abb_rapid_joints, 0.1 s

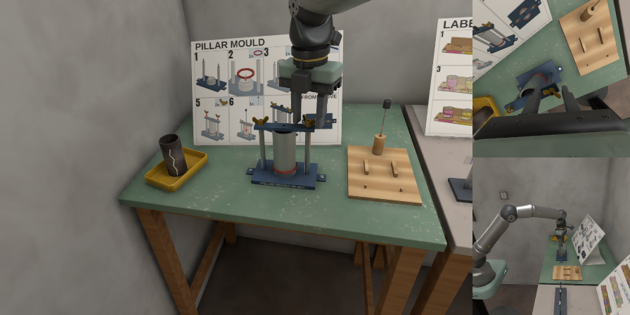R joints -6 38 33 78 -21 70 -119, 573 261 157, 0 0 -100, -36 -93 0, 42. Torso joints 438. Camera 8 213 460, 77 30 -57, 29 -95 -11
MoveAbsJ [-5.9,37.9,32.5,77.6,-20.6,70.4,-119.3], vmax, fine, tool0;
g_MoveTo 41.6;
Set_torso [437.5];

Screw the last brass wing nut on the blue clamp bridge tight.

MoveAbsJ [-2.3,39.5,38.9,77.7,-25.1,71.5,-145.4], vmax, fine, tool0;
